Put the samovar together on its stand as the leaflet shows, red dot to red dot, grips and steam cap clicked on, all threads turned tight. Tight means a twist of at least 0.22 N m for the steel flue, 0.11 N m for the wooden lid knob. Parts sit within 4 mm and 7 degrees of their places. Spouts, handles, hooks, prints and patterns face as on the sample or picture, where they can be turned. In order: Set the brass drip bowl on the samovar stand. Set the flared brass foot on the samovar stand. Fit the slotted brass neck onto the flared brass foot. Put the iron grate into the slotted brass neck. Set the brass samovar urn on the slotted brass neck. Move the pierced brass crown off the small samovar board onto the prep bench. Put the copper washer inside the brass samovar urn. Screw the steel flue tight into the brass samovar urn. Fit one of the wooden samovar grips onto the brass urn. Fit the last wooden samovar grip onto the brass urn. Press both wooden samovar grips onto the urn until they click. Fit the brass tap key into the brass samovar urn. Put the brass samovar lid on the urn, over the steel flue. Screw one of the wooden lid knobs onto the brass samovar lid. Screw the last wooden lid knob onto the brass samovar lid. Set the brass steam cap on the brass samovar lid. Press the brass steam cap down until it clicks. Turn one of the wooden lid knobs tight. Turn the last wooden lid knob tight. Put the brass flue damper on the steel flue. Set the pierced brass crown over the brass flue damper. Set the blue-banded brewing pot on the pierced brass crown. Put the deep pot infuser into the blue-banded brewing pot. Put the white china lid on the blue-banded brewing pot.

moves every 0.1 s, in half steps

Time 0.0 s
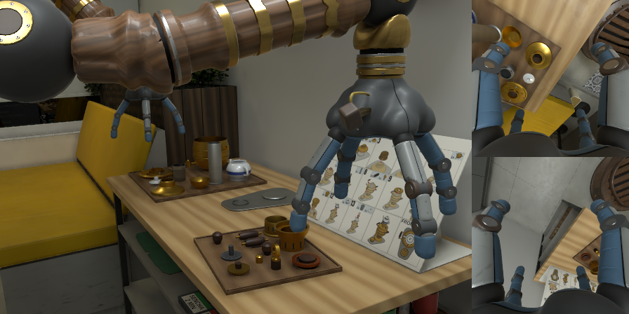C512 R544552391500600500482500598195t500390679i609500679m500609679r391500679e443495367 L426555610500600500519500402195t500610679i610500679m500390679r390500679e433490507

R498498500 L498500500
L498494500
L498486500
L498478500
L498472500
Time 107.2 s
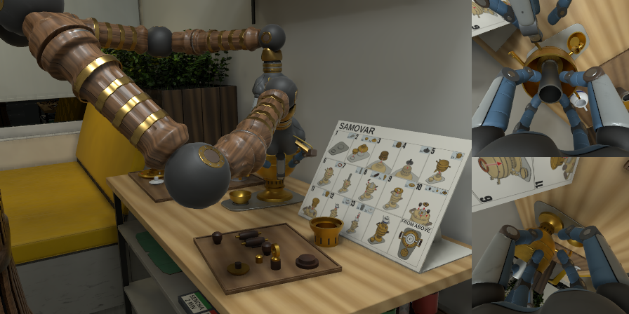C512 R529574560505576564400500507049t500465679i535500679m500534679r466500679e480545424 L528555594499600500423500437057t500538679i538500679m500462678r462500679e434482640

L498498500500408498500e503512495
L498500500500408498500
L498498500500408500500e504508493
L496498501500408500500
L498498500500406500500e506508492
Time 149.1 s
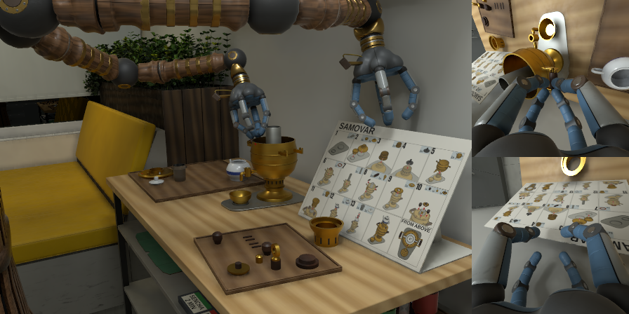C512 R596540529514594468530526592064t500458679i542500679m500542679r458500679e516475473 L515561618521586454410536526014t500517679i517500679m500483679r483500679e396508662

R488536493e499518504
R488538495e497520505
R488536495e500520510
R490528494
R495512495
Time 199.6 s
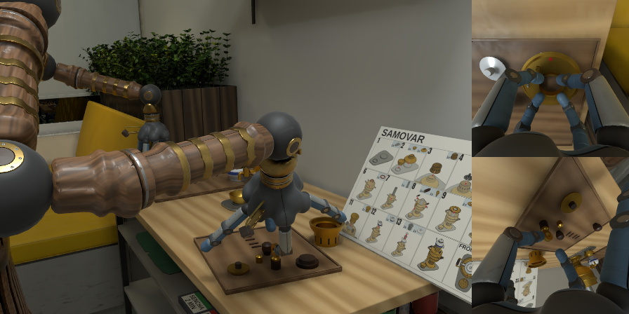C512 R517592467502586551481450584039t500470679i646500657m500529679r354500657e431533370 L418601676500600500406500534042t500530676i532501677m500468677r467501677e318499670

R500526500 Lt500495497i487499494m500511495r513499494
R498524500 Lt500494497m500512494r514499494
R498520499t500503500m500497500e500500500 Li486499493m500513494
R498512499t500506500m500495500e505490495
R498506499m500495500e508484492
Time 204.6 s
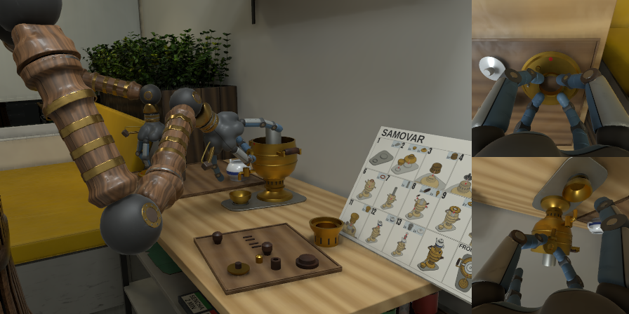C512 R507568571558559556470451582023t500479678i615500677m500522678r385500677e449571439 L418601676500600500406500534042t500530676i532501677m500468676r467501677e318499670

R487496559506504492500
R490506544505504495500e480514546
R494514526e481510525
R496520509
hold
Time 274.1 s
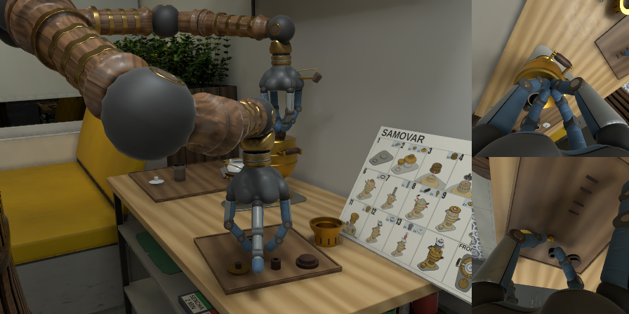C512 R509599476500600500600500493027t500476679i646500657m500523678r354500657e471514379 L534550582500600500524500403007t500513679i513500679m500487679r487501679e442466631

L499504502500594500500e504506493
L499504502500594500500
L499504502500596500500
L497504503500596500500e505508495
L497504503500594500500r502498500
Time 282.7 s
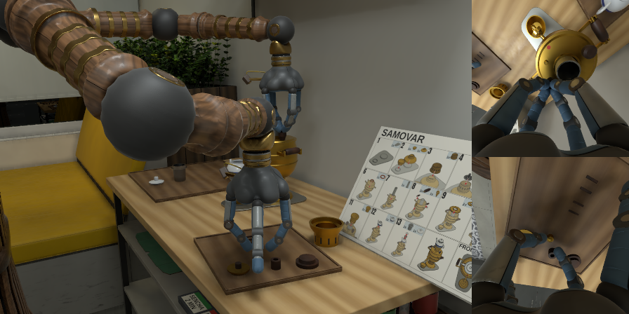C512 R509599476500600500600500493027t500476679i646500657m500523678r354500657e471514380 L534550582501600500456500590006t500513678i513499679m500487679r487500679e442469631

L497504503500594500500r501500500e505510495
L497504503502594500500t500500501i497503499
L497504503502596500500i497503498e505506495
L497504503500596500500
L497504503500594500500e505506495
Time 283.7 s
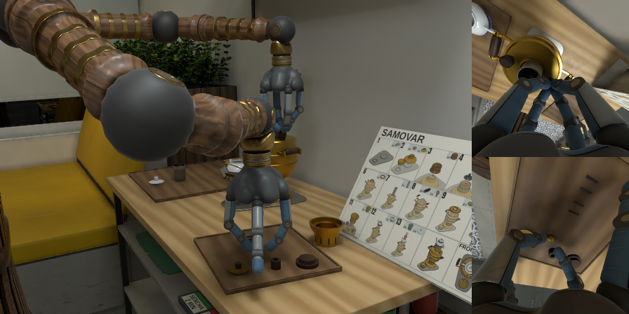C512 R509599476500600500600500493027t500476679i646500657m500523678r354500657e471514379 L534551582500600500599500511007t500514679i513501678m499487679r487501679e442471631

L497504503500586498500r502499499
L497504503500550498500i498500500e503502497
Lr502498499
Lm502502499
L496504501500500500500
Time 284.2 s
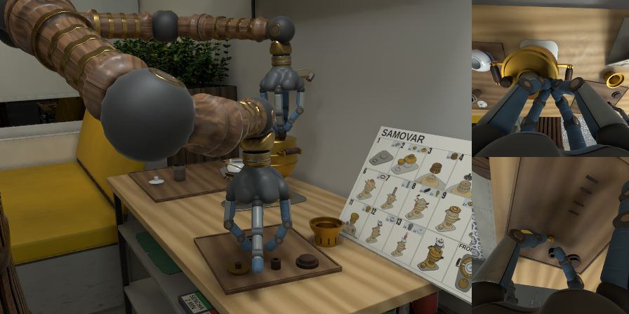C512 R509599476500600500600500493027t500476679i646500657m500523678r354500657e471514380 L534550582500600500596500471007t500513679i512501679m499486679r487500679e442470631

L496502501500492500500t500501500i501500500m502500499r500498499
L496496501500456500500
L497488503500422500500t500499500i499499500m501501499r502499499
L497486503500410500500i499499500m499501500r501501500e506494492
L496492501500408500500i500499500e506494492
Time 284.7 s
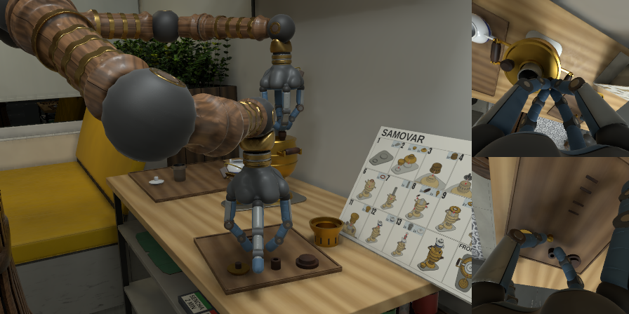C512 R509599476500600500600500493027t500476679i646500657m500523678r354500657e471514379 L534549583500600500598500520007t500513679i513500679m501486679r487499679e441470631

L496496499500408500500r500501500e504496493
L496498501500408500500
L498498500500408500500e504500493
L498498500500408500500
L496498501500408500500
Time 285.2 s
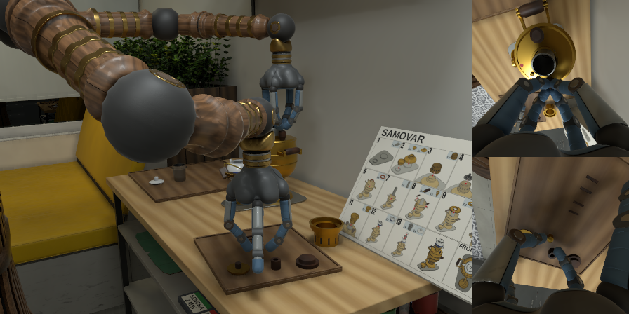C512 R509599476500600500600500493027t500476679i646500657m500523678r354500657e471515379 L534549583500600500546500589007t500513679i513500679m500487679r487500679e442469631

L496498501500408500500e503502495
L496500501500408500500e504494493
L496500501500408500500
L496500501500408500500e506502492
L498496500500408500500
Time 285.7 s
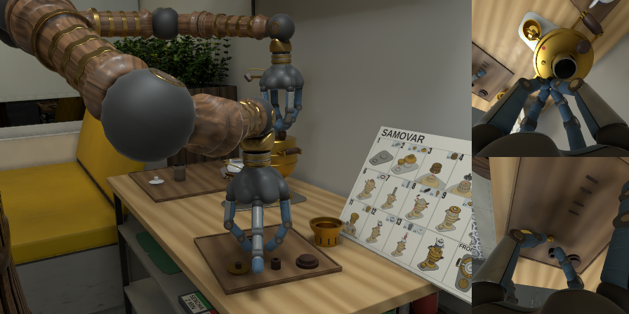C512 R509599476500600500600500493027t500476679i646500657m500523678r354500657e471514379 L534549583500600500460500591007t500513679i513500679m500487679r487500679e441468631

L496498501500408500500e504498493
L496498501500408500500
L496496501500408500500e501498496
L499498502500408498500
L497498503500408500500e506500492
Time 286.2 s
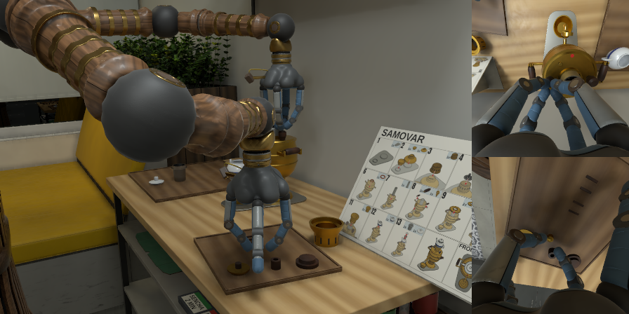C512 R509599476500600500600500493027t500476679i646500657m500523678r354500657e471514379 L534549583500600500406500534007t500513679i513500679m500487679r487500679e441467631

L496498501498408500500
L498498500500408498500e503496495
L496500501500408500500
L498496500500408500500e503496493
L496498501500408500500
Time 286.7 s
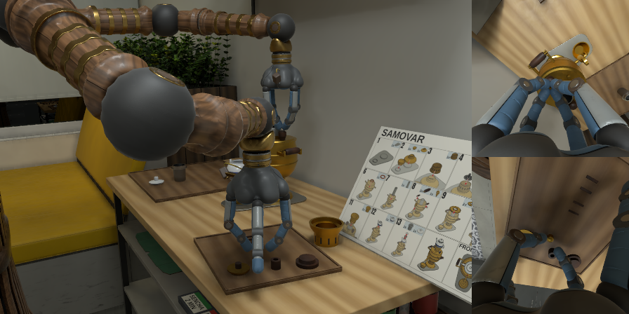C512 R509599476500600500600500493027t500476679i646500657m500523678r354500657e471514379 L534549583500600500419500441007t500513679i513500679m500487679r487500679e442465631

L496498499500408500500e504498493
L496500501500408500500
L496498501500408498500e505498495
L496498501500408498500
L496496501500408500500e504498493
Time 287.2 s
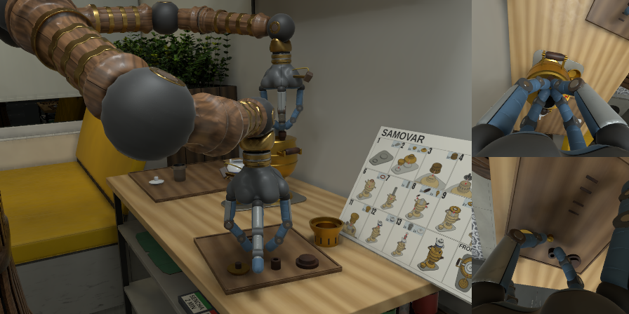C512 R509599476500600500600500493027t500476679i646500657m500523678r354500657e471514380 L534549583500600500496500400007t500513679i513500679m500487679r487500679e442464631

L498498500500408500500
L498498500500418500500e503496493
L496506501500480500500
L496512501500552498500e503514497
L496512499500586498500e505520497
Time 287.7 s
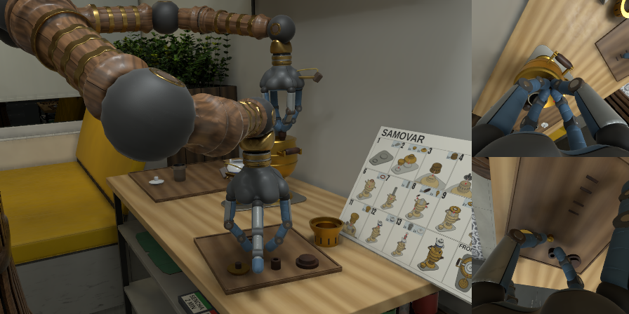C512 R509599476500600500600500493027t500476679i646500657m500523678r354500657e471514379 L534550583500600500528500404007t500513679i513500679m500487679r487500679e442464630

L496504501500594500500e505516495
L497504503500594500500
L499502502500592500500i499501500e503510495
L497502503500592500500
L496502501500594500500t500499499e505512495
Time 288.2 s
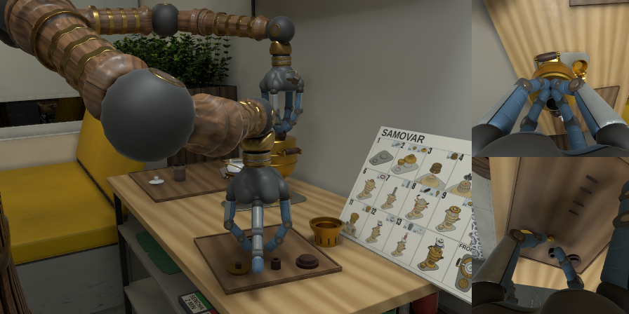C512 R509599475500600500600500493027t500476679i646500657m500523678r354500657e471514379 L534551583500600500443500418007t500513679i514499679m500487679r487501679e442466631

L496504501500594500500i498501499r501499500
L497504503500592500500i498502499e503510495
L497502503500592500500
L496504501500592500500r501499500e505512495
L497504503500592500500
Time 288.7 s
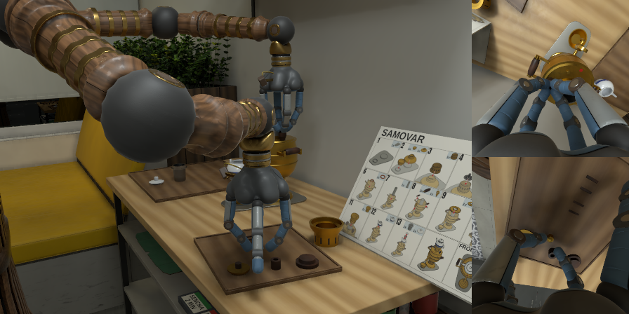C512 R509599475500600500600500493027t500476679i646500657m500523678r354500657e471514379 L534551582500600500400500493007t500513679i514500679m500487679r487501679e442467631

L497504503500594500500e506508492
L497504503502594500500
L496504501502592500500e506508492
L497504503500592500500i497502498r502499499
L497504503500592500500e503508495
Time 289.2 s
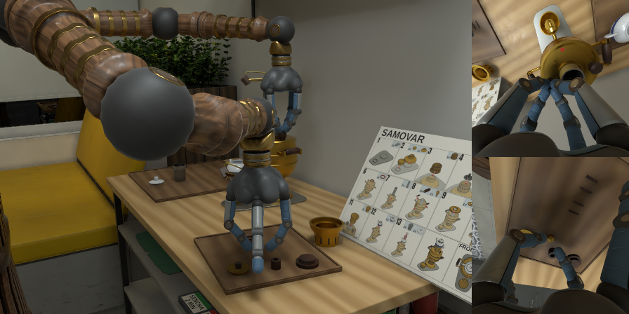C512 R509599475500600500600500493027t500476679i646500657m500523678r354500657e471514380 L534551582500600500432500573006t500513679i514500679m500487679r487500679e442469631

L497504503500592500500
L497502503500592500500r502499499e503508495
L497502503500592500500i496502498
L497502503500594500500e506508492
L497502503500594500500
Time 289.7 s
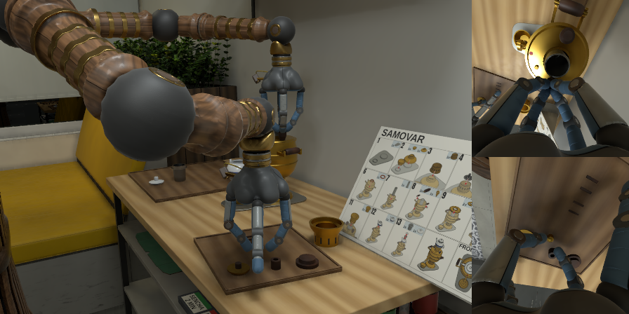C512 R509599476500600500600500493027t500476679i646500657m500523678r354500657e471514380 L534551582500600499515501599007t500513679i514500679m500487679r487500679e442469631

L496502501501592498500e501504496
L496504501501592498500
L497504503500592500500i496502499e505508495
L497502503500592500500i496501499m500502500
L497504503500594500500r502500499e503506497
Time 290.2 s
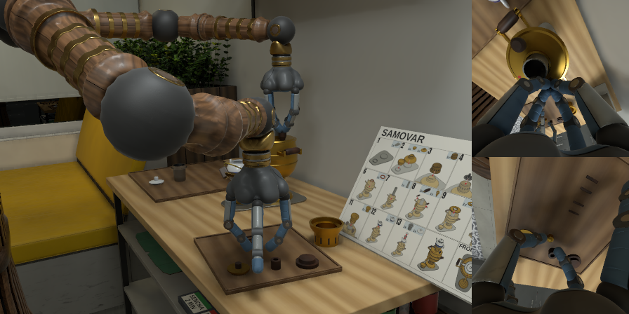C512 R509599476500600500600500493027t500476679i646500657m500523678r354500657e471514380 L534551582500600500586500551007t500513679i513500679m500487679r486500679e442470631

L497504503500594500500m500501500
L499504502500592500500r503500499e501508496
L498504500500590498500
L496504501500564498500m502501499
L497504503500528500500r503498498
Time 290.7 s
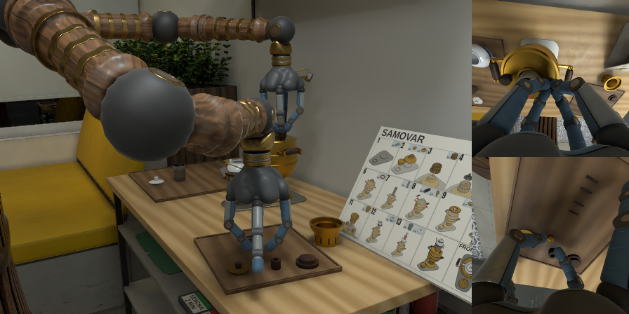C512 R509599476500600500600500493027t500476679i646500657m500523678r354500657e471514380 L534551582500600500596500474007t500513679i513499679m499487679r487501679e441471631

hold
Li497503498
Lt500501500i498503498m501500499
R498506500 L496498501t500502500i499503498m501498499r502498498
R498516500 L496490501i500502498r501498498e503494495
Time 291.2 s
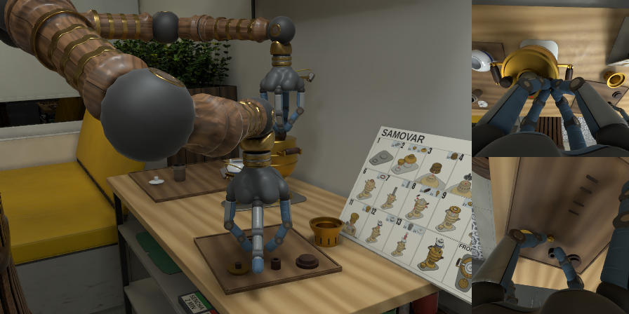C512 R509600475500600500600500493027t500476679i646500657m500523678r354500657e471514380 L534551582500600500596500471008t500514679i512501678m500486678r487500678e442471631

R496522501 L495476503i501500500m500499500r500499499e501484498
R496522501t500501500 L491464506501500496500t500501500i503499501m500499501r497500501e499482504
R496516501t500506500m500494500 L476464520504500493500t500507500i509499501m499493501r491501502e476478528
R496508501m500495500 L458468541505500488500t500510500i511499501m500490500r488501501e457474551
Rt500504498i498500502m500493497r502500502 L440480559507500484500
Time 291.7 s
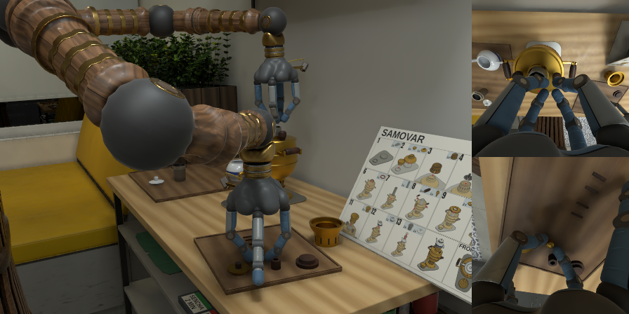C512 R509605475500600500600500493019t500481679i646500657m500520679r354500657e470517380 L530543587506600503595496471021t500521679i520501678m500480679r481500678e436465639

Rt500502500i500500501m500498500r500499500 L429494572509500479500m500495500
Rt500504501m500497501r499500500 L423508576511502477500e410492581
R498500500t500503501 L423514576513502476500e406492574
Rt500501500m500499500 L423516576512502474500e399498569
Rt500505496i499500501m500491494r503500502 L423518574514502474500e394504564
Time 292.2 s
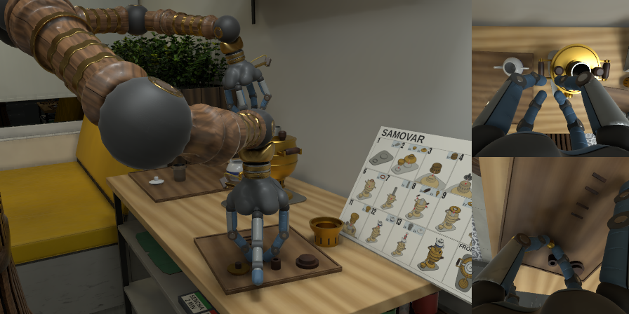C512 R508605476500600500600500493013t500484679i645500659m500517680r354500657e470517380 L513544606526596513592479468030t500525679i524500679m500475679r475500678e409462662

Rt500511493i496500504m500483489r506500505 L423518576514500474500e392506556
Rt500514491i492500507m500480487r509500507 L423520576512500474500
Rt500513492i491500507r507500506 L425518575513502476500
Rt500513492i492500506m499481489r505500504 L427518573513502478500
Ri492500506r503500502 L432516568510500481500
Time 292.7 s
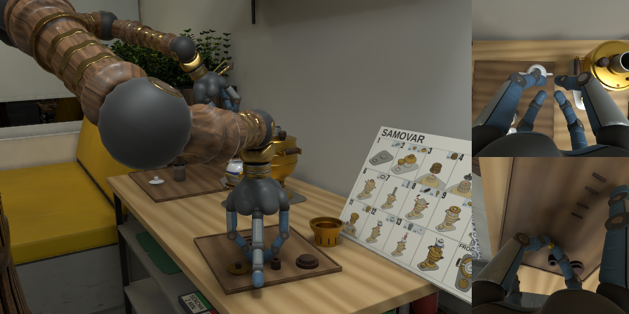C512 R508605476500600500600500493010t500485678i635500667m501515677r367500669e470517380 L491550630551583525584460462030t500525679i524500679m500475679r475500679e376465675

Ri492500505 L440516557507500484500
L452512548506500490500
L462510540505500495500
Ri495500503r499500499 L477504524
Ri494500503 L490502509
